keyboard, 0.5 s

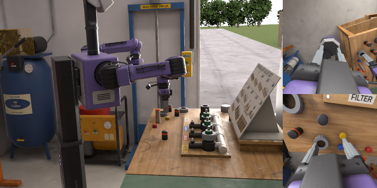R 112 507 1740, 0 100 -1, 13 -1 -99, 82. L -49 367 2013, 0 100 0, 79 0 -62, 41. Base. Camera 553, -1 23 97, 100 4 0

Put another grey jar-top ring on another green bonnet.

R> a6 f4 w21 q3
